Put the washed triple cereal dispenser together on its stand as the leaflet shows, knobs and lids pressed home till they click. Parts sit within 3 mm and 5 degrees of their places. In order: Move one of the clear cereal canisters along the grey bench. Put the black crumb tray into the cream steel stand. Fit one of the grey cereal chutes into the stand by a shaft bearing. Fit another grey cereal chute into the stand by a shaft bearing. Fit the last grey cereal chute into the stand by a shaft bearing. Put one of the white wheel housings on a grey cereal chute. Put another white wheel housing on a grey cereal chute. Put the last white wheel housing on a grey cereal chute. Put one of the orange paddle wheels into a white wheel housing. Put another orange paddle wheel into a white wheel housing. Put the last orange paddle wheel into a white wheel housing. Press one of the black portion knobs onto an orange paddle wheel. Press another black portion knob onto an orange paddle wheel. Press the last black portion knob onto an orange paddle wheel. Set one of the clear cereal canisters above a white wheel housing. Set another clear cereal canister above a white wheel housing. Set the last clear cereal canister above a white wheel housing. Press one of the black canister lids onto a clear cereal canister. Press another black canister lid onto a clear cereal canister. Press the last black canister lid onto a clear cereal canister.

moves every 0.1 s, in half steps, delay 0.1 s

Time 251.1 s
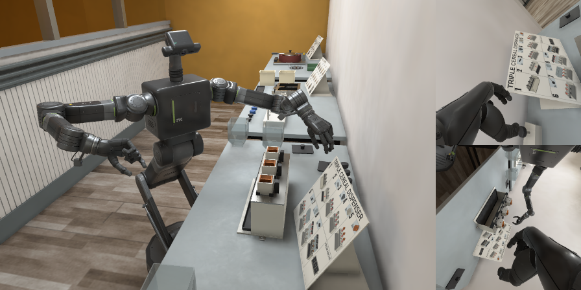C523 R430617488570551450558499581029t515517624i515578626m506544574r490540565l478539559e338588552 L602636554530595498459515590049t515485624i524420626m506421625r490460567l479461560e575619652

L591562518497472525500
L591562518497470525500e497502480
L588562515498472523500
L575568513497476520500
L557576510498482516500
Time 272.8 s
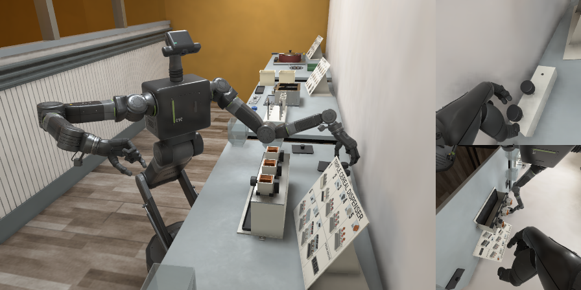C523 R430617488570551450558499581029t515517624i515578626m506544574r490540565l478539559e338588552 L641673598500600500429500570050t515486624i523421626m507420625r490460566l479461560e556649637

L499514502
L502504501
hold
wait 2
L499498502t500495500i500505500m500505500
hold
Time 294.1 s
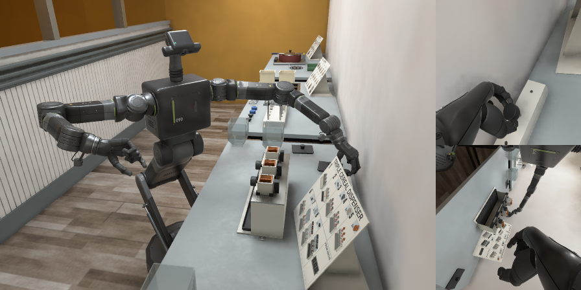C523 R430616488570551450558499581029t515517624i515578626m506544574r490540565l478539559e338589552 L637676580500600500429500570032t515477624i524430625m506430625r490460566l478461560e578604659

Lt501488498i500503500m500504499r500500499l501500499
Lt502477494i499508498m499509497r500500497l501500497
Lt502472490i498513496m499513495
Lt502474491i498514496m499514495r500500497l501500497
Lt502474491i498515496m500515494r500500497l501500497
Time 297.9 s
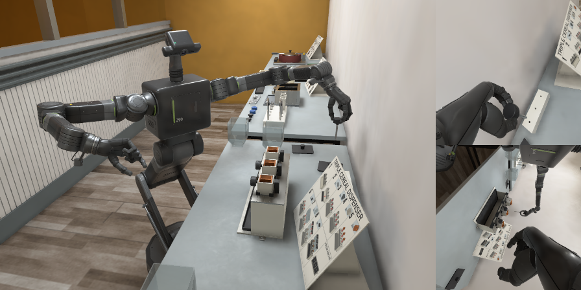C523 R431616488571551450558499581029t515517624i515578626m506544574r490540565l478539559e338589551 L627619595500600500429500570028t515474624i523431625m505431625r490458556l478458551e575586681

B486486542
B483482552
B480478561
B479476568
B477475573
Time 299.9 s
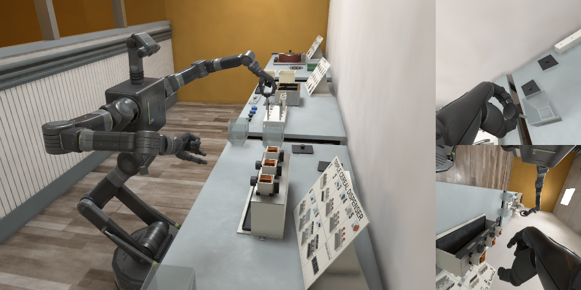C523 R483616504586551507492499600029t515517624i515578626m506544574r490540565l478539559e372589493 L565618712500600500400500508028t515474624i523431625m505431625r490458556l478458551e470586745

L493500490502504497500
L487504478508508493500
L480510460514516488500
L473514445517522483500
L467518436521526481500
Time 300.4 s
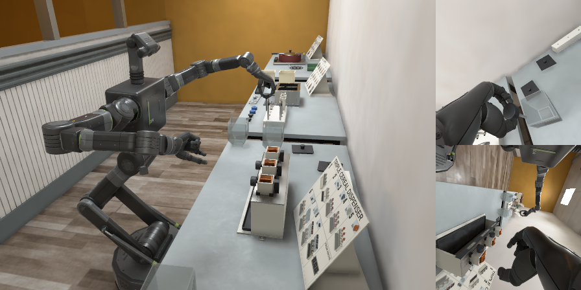C523 R483616504586551507492499600029t515517624i515578626m506544574r490540565l478539559e372589493 L563619708505600505401504514028t515474624i523431625m505431625r490458556l478458551e469587746

L464520434521526481500
L465520432521528481500
L464520434523528479500
L466520435523526479500
L466520435521526481500e504500495
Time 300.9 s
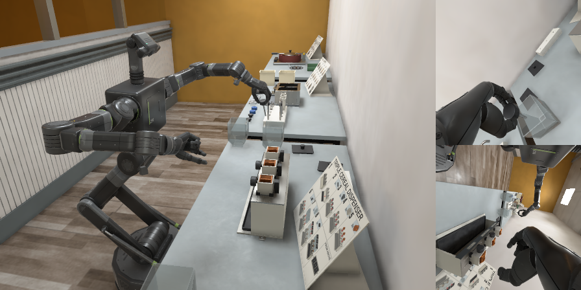C523 R483616504586551507492499600029t515517624i515578626m506544574r490540565l478539559e372589493 L555624691525595521409515538028t515474624i523431625m505431625r490458556l478458551e467590748

L467522433521528481500e510498493
L466520435520528480500e514500491
L464522434521528481500
L465522437523526479500
L466522438523526479500t501474492m500515494r500499500
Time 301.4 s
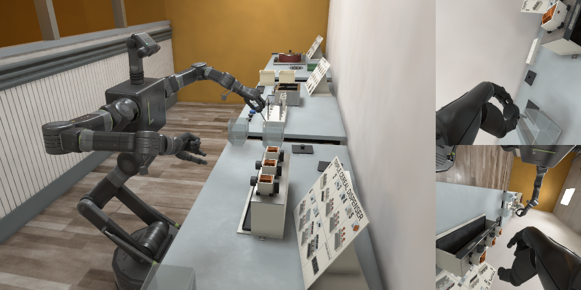C523 R483616504586551507492499600029t515517624i515578626m506544574r490540565l478539559e372589493 L547630673549582530426520564028t515474624i523431625m505431625r490458556l478458551e471590745

L466522438523528479500
L467522436521528481500
L466522438521526481500e535504469
L466522438523526479500e538504466
L466522438523528479500e537506463
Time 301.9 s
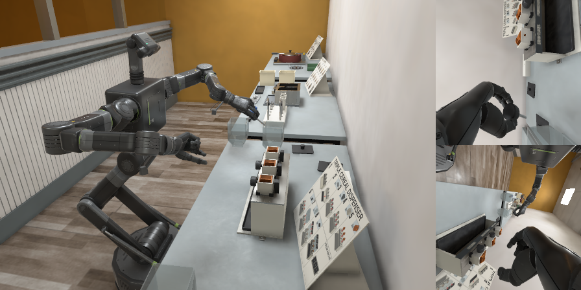C523 R483617504586551507492499600029t515517624i515578626m506544574r490540565l478539559e372589493 L540635658568567531445518582028t514475624i523432625m506432625r490457556l478458551e478592739

L466524438523528479500e539510457
L466524438523528479500e540510452
L468522439523526479500
L467522441521526481500
L467524441521526481500
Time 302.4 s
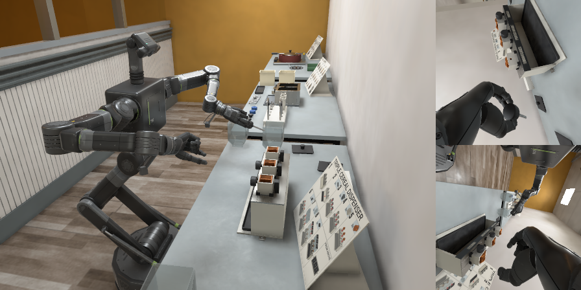C523 R483616504586551507492499600029t515517624i515578626m506544574r490540565l478539559e372589493 L532640642585547525469507595028t514475624i523432625m506432625r490457556l478458551e488594728

L467522441521528478500
L468522442521528478500e532510444
L470522443521528481500
L468522442521526481500
L468522442523526479500
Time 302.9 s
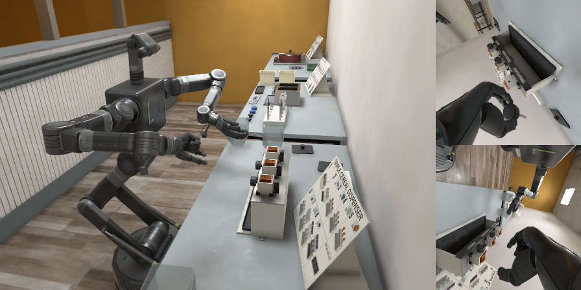C523 R483617504586551507492498600029t515517624i515578626m506544574r490540565l478539559e372589493 L524645626596527510492492599028t514475624i523432625m506432625r490457556l478458551e496598714

L468522442523528479500t503473491e521504434
L470520443523528479500
L470520443521528481500
L474522441521526481500
L494520441521524481500
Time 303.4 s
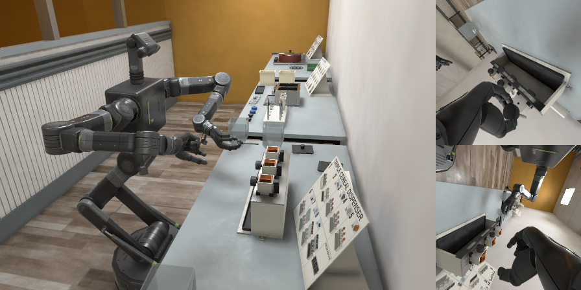C523 R483617503586551507492499600029t515517624i515578626m506544574r490540565l478539559e372589493 L517650609599509490512472595028t514475624i523432625m506432625r490457556l478458551e502600698

L514516443519522484500e506488448
L532510459512516491500e504480468
L535502479
L524500495500502500500
L509496502
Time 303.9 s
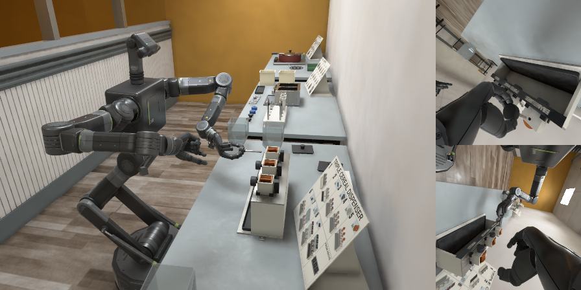C523 R483617503586551508492498600029t515517624i515578626m506544574r490540565l478539559e372589493 L520654597597500476522458588028t514475624i523432625m506432625r490457556l478458551e504597689

hold
hold
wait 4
L500500503
hold
hold
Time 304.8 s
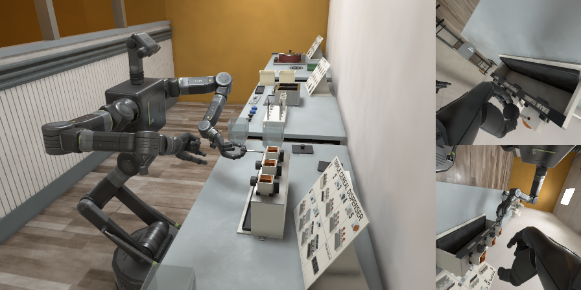C523 R483617504586551507492499600029t515517624i515578626m506544574r490540565l478539559e372589493 L521653596597500475522458588028t514475624i523432625m506432625r490457556l478458551e504597689

L500498503t504473491
hold
hold
L500498503501498498500
L503500502
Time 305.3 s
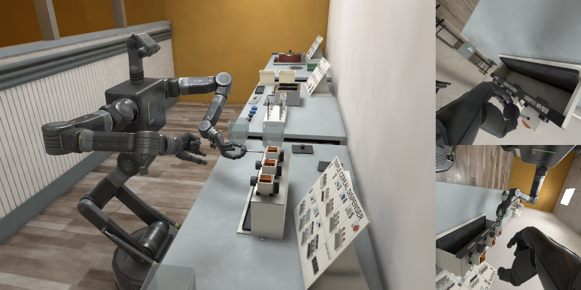C523 R483617504586551507492498600029t515517624i515578626m506544574r490540565l478539559e372589493 L522654597597500475522458588028t515475624i523432625m506432625r490457556l478458551e504597689

L504500501501496498500
L504500501
L511500498
L520500497
L528498496
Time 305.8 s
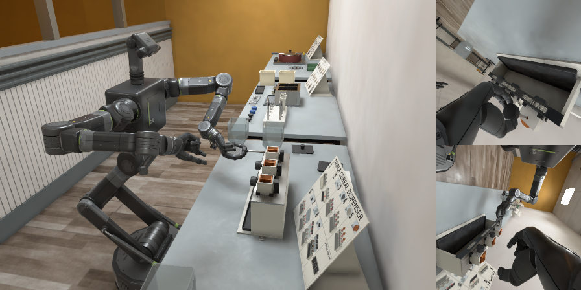C523 R483617504586551508492498600029t515517624i515578626m506544574r490540565l478539559e372589493 L523654596597500478520457588028t515475624i523432625m506432625r490457556l478458551e504598688

L534498495
L538498493e499494494
L536498492e500492493
L536496492e500494493
L536498494e501496496
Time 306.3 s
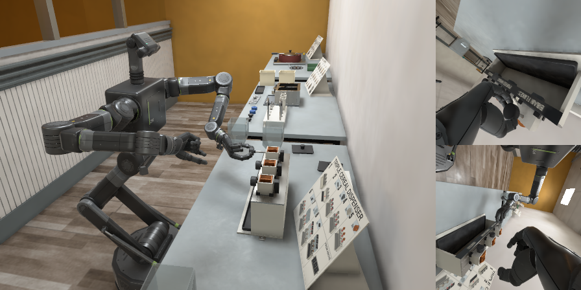C523 R483616504586551507492499600029t515517624i515578626m506544574r490540565l478539559e372588493 L532654594597499478520457588028t515475624i523432625m506432625r490457556l478458551e504597688

L536496494
L535498493
L529498494
L524498495
L514498498
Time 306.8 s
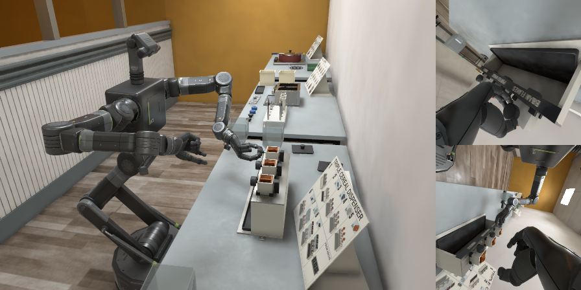C523 R483617504586551507492498600029t515517624i515578626m506544574r490540565l478539559e372589493 L541654592597500478520457588028t515475624i523432625m506432625r490457556l478458551e504596687

hold
hold
Lt501473491m500513495
hold
hold
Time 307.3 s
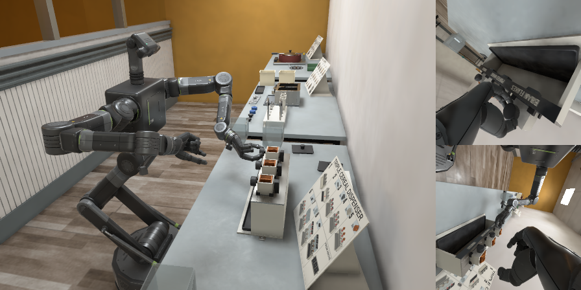C523 R483617504586551507492499600029t515517624i515578626m506544574r490540565l478539559e372589493 L542654592597500478520457588028t515475624i523432625m506432625r490457556l478458551e504596687

L507498500
L513498499
L521498498
L530498497
L535496496
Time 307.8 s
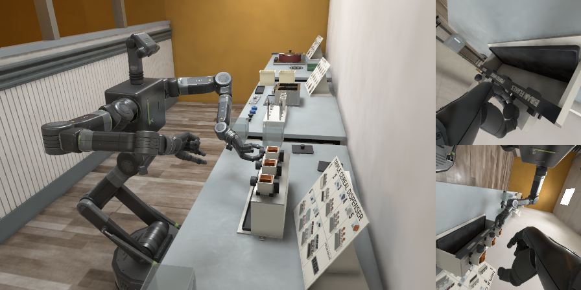C523 R483616504586550507492499600029t515517624i515578626m506544574r490540565l478539559e372589493 L543654591597500477521457588028t514475624i523432625m506432624r490457556l478458551e504597686

L536496494t503472491i499512497m500513496
hold
hold
L524494501
L516494502e500492497
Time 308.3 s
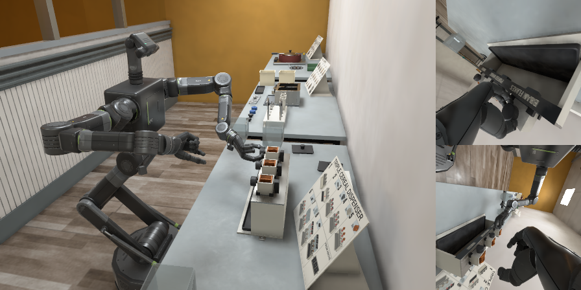C523 R482616504586550507492499600029t515517624i515578626m506544574r490540565l478539559e372589493 L544654591597500477521457588028t515476624i524433624m506433624r490457556l478458551e504597686

L506496505e500492497
L497496508
L491496508
L487496508
hold
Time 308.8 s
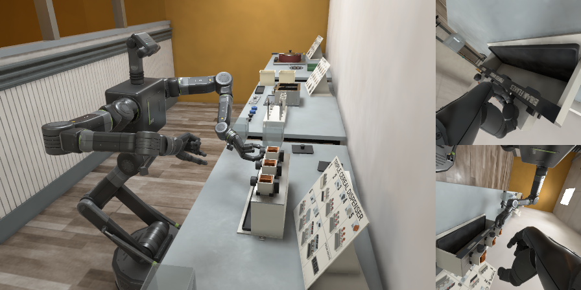C523 R484617503586551507492498600029t515517624i515578626m506544574r490540565l478539559e372589493 L543654591597500477520457588028t515476624i524432625m506432625r490457556l478458551e504596687

L486498505
hold
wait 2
Lt501486496i499507498m500508497
Lt500501500i500501500m500501500
Li500499500m500499500
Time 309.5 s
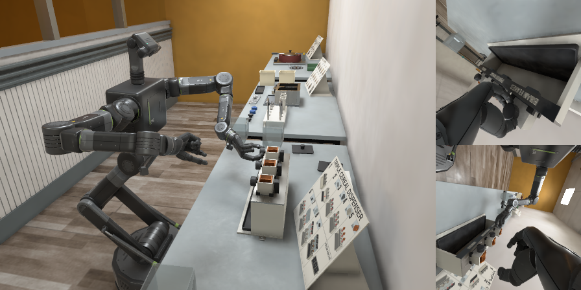C523 R484617503586551508492498600029t515517624i515578626m506544574r490540565l478539559e372588493 L543654592597500478520457588029t515475624i525431625m506431625r490457556l478458551e504596687

Lt500502500i500499500m500499500
Lt500501500i500498500m500498500
Lt500502500i500498500m500498500
Lt500508500i499492500m500492500r500502503l500501503
Lt500508500r500503504
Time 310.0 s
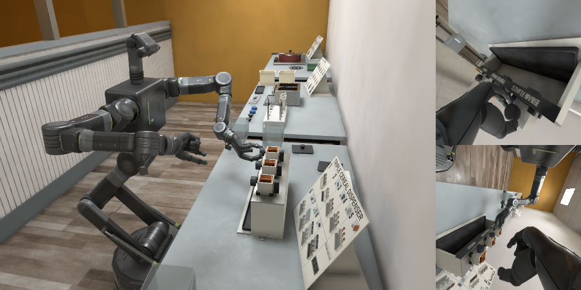C523 R483617504586551508492498600029t515517624i515578626m506544574r490540565l478539559e372589493 L541654592597500478520457588038t515480625i525426625m506426626r490458557l478458551e504596687

Lr500502506l501502506
Lt500502500r500500504l500501503
Lr500500503
Lr500500502l500500502
Lr500500502
Lr500500502
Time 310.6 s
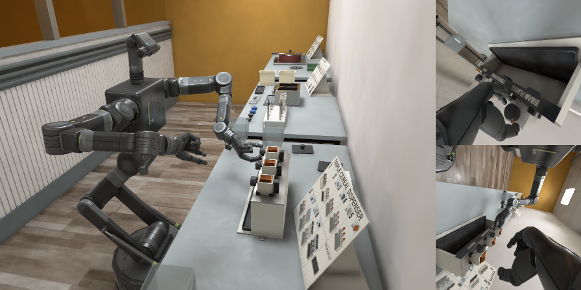C523 R483617504586551508492498600029t515517624i515578626m506544574r490540565l478539559e372589493 L541654592597500478520457588049t515485625i524421625m506421626r490460564l478460557e504596687

Lr500500502l500500502
hold
Ll501500501
Ll501501501
L489498504
L474498508
L449494515
L435482517e499488502
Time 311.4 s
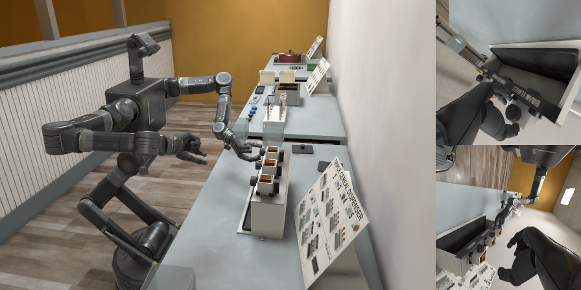C523 R483617503586551507492498600029t515517624i515578626m506544574r490540565l478539559e372589493 L539654592597500477520457588049t515485625i524421625m506421626r490460566l479461560e504596687

L445452514e498464503
L463424510e495442506
L484412505e492436511
L495416504e488434509
L500434503e490450510
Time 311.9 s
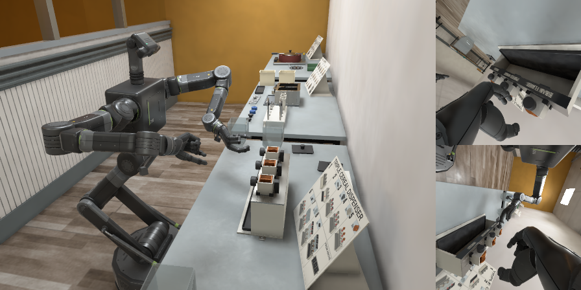C523 R483617504586551508492498600029t515517624i515578626m506544574r490540565l478539559e372589493 L528641595597500477520457588049t515485625i524421625m506421626r490460566l479461560e503587690

L500456503e492468507
hold
L500490500
hold
hold
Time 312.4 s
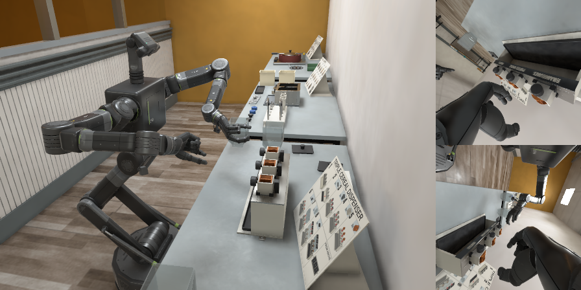C523 R483617504586551508492499600029t515517624i515578626m506544574r490540565l478539559e372588493 L528632595597500478520457588049t515485625i524421625m506421626r490460566l479461560e501579692

hold
B502498500
B507491500
B515481500
B524471500
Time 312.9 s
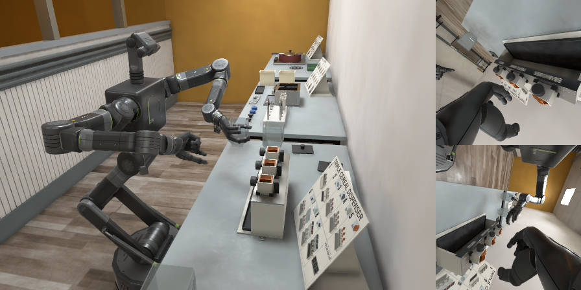C523 R484616502586550507492499600029t515517624i515578626m506544574r490540565l478539559e373588491 L529631593597499478520457588049t515485625i524421625m506421626r490460566l479461560e502579690

B530463500
B536456500
B539453500
B541450500
B540450500
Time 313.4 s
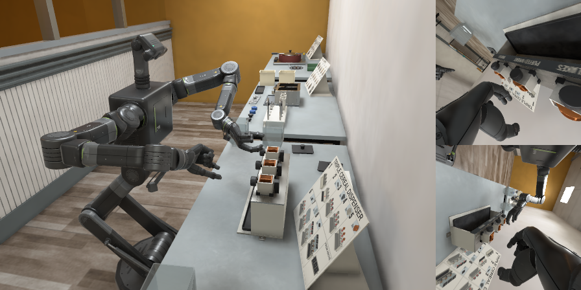C523 R498617472586551507492498600029t515517624i515578626m506544574r490540565l478539559e387588461 L543632563597500478520457588049t515485625i524421625m506421626r490460566l479461560e516579660

B539452500
B535457500
B529464500
B523472500
B516480500
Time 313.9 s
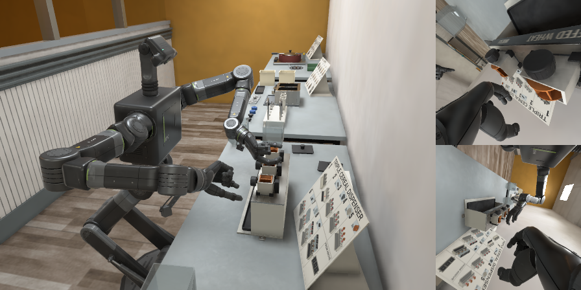C523 R510617448586551508492498600029t515517624i515578626m506544574r490540565l478539559e397588440 L554632539597500478520457588049t515485625i524421625m506421626r490460566l479461560e526579638

B508490500
hold
hold
hold
hold
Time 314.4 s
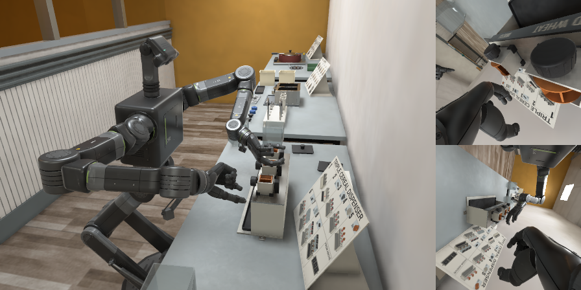C523 R511616445586551507492499600029t515517624i515578626m506544574r490540565l478539559e399588433 L556631536597499478520457588049t515485625i524421625m506421626r490460566l479461560e529579633

hold
hold
hold
hold
L500498517498496503500t500496500i500504500m500505500
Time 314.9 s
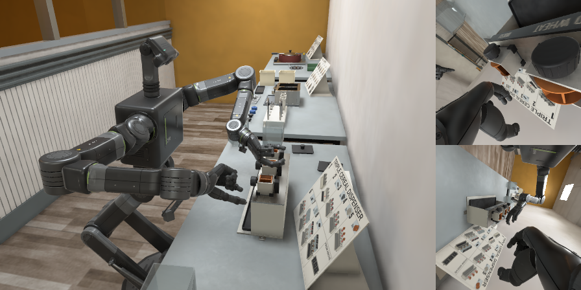C523 R511617444586551508492498600029t515517624i515578626m506544574r490540565l478539559e400588433 L556632535597500478520457588049t515485625i524421625m506421626r490460566l479461560e529579632

R499498502 L503500532492492507500t500490500i500510500m500510500
L509502559488486513500t500495499i500503500m500503499
L514504582483480517500t502478495i499510498m500510497r500500498l500499498e486516569
L513504597480476520500t500498500i500504500m500505500r499500500l500499500
L514504599479474522500t500500501i500504500m500504501r500500501
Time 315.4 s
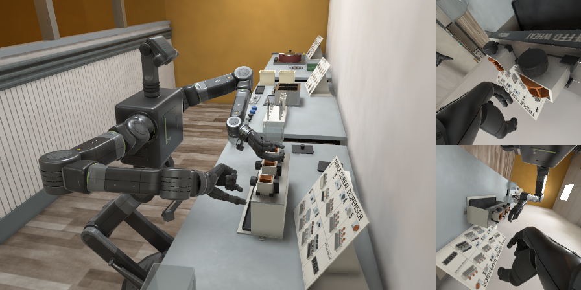C523 R511617444586551508492498600029t515517624i515578626m506544574r490540565l478539559e400588433 L558633549599508488514467594024t516470622i523431625m506431624r490460565l479461559e527582642

L514504602479474522500t500498500i500502500m500502500r500500501
L515504601479474522500t502474491i498513496m500512495r500500498l500500498e458514591
L515504601479474522500t500497500i500501500m500502500r500500499l500501500e452508586
L516504599479474522500t499509503m500497502r500500501e446508584
L515506601479474522500e438512584
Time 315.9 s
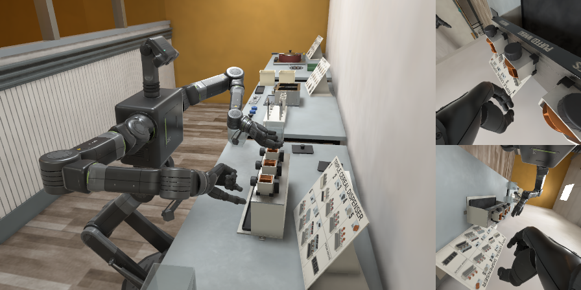C523 R511617444586551508492498600029t515517624i515578626m506544574r490540565l478539559e400589433 L561635575596527507496487599008t516461621i523438624m506438624r490460565l478461559e517586665

L519502603479474522500i501497501r500500501
L517504605479474522500
L516504603479474522500
L514504602479474522500
L510504604478474523500
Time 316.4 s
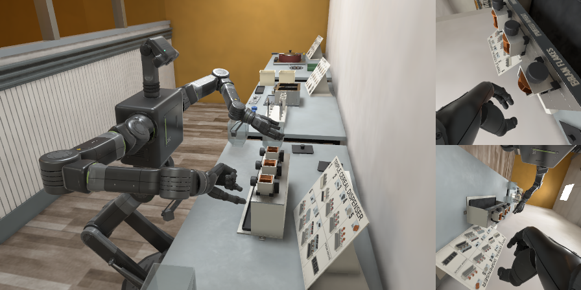C523 R511617444586550508492499600029t515517624i515578626m506544574r490540565l478539559e400589433 L565637601586547521475503597025t515473625i524433625m506434625r490460566l478461560e499590685

L506502604479474522500
L502504608479474522500
L497504609481474523500
L493506611481474523500
L487504609479474522500
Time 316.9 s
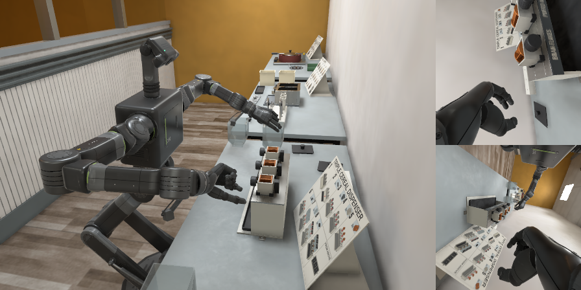C523 R511616444586550508492499600029t515517624i515578626m506544574r490540565l478539559e400589433 L564639632567569528450513586025t515473625i524433625m506434625r490460566l478461560e471600699

L481506610479474522500
L475506611479474522500
L473506611481476523500
L471506610481476523500
L471506610482476521500e440518498
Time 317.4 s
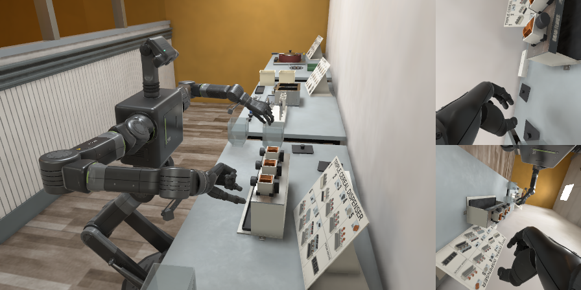C523 R511616444586550508492499600029t515517624i515578626m506544574r490540565l478539559e400589433 L557641657548583527432517571025t515473625i524433625m506434625r490460566l478461560e453606701

L471506613480474520500e449520495
L473504611479474522500e459518495
L473506611481476523500
L472506609482476521500
L471508610482476521500
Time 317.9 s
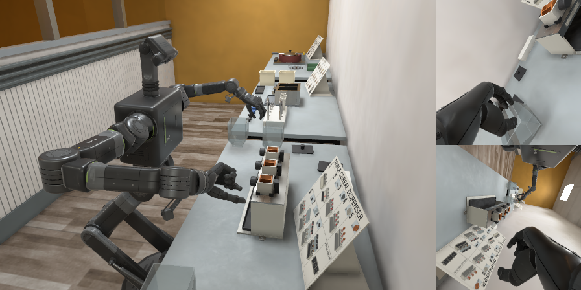C523 R511616444586550507492499600029t515517624i515578626m506544574r490540565l478539559e400588433 L548643685527594519416513552025t515473625i524433625m506434625r490460566l478461560e441610700

L471508610481476523500e500502500
L473508611479476522500e509500502
L474508610480476520500e513496502
L475522598484478518500e518494503
L480538582488482516500
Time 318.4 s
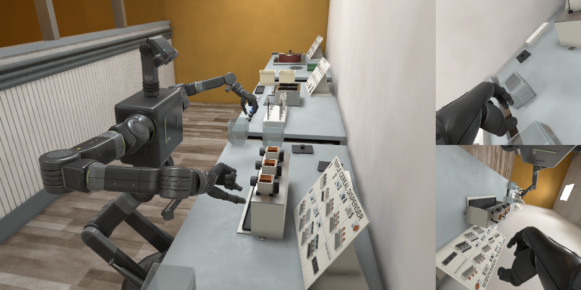C523 R511616444586551507492499600029t515517624i515578626m506544574r490540565l478539559e400588433 L539646713507600504405505531025t515473625i524433625m506434625r490460566l478461560e441609700

L488546551493488510500
L496540519
L500524503
L501508498502500501500
hold
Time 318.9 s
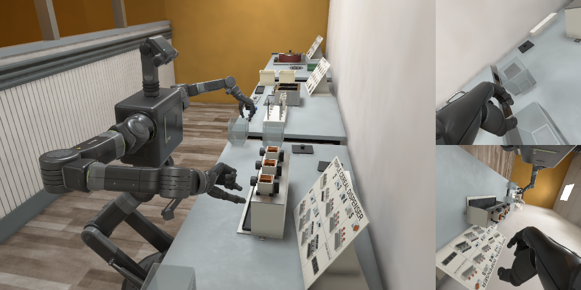C523 R511616444586551507492499600029t515517624i515578626m506544574r490540565l478539559e400588433 L536655722501600500403501525025t515473625i524433625m506434625r490460566l478461560e443609701

hold
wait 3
L504498495
hold
hold
hold
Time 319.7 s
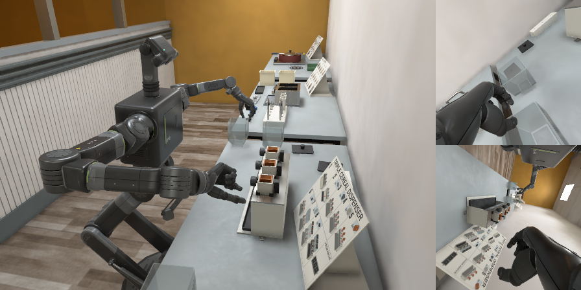C523 R511616444586551507492499600029t515517624i515578626m506544574r490540565l478539559e400588433 L537654721500600500403500524025t515473625i524433625m506434625r490460566l478461560e443609701

L502510497499502502500
L505522496
L504534498
L501540498
L501536498
L501528498
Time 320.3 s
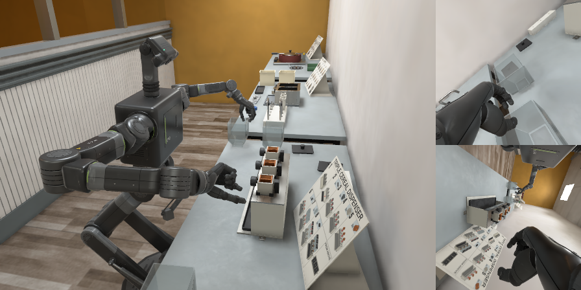C523 R511616444586551507492499600029t515517624i515578626m506544574r490540565l478539559e400588433 L537661721500600499403500525025t515473625i524433625m506434625r490460566l478461560e444609701

L501516498
hold
hold
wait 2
Lt500492500i500505500m500505500
hold
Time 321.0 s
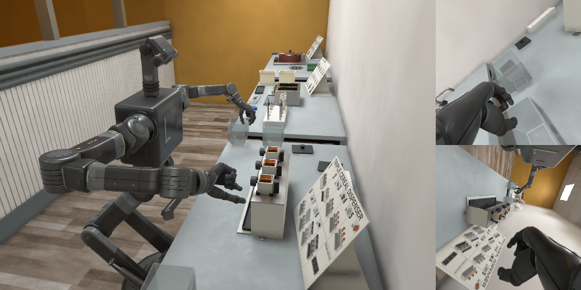C523 R511616444586550507492499600029t515517624i515578626m506544574r490540565l478539559e400588433 L537665721500600499403500525025t515473625i524433625m506434625r490460566l478461560e444610701

Lt500493500i500506500m500506500
Lt500494500i500506500m500506500
Lt500494500i500506500m500505500
Lt500494500i500506500m500506500
Lt500494500i500506500m500506500
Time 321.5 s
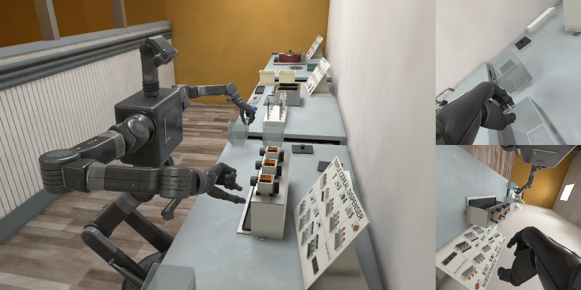C523 R511616444586550507492499600029t515517624i515578626m506544574r490540565l478539559e400588433 L537665721500600499403500525004t515462625i524443626m506443626r490460566l478461560e444610701

Lt500498499i499506499m500506499
Lt502479491i497509496m500508495r500500498l501499499
Lt505461478i495516491m499516489r500500497l501500497
Lt508450465i494522487m498521484r500500497l501500497
Lt509453467i496524487m498522485r500500497l501500497
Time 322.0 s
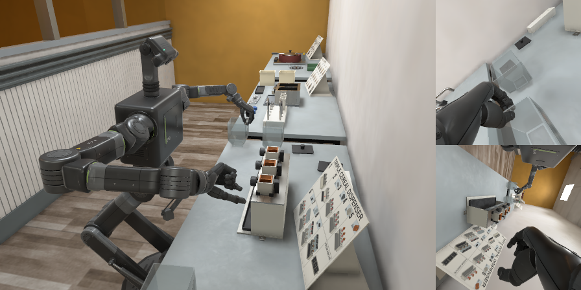C523 R511616444586551507492499600029t515517624i515578626m506544574r490540565l478539559e400588433 L537665721500600499403500525000t514459624i522446625m506446625r490460565l479461558e444610701

Li498524487r500500497l501500497
L501494498t508454468r500500497
L501486498r500500497l500500498
L501472498
L504448495r500499497l500499498e502498501
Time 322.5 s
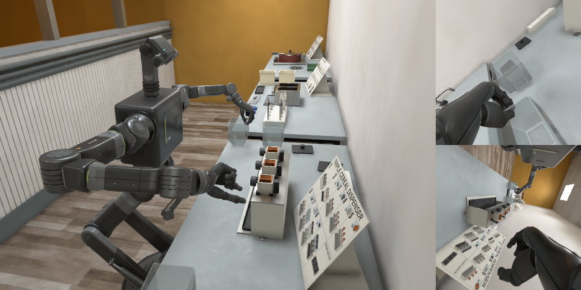C523 R511616444586551507492499600029t515517624i515578626m506544574r490540565l478539559e400588433 L537664721500600499403500525000t515458624i523446625m506447625r490460560l479461554e444610701

L504426488e497494500
L507410463502500501500e499492502
L509410437i495522488r499499499l500499499
L513420415502500504500
L514430403
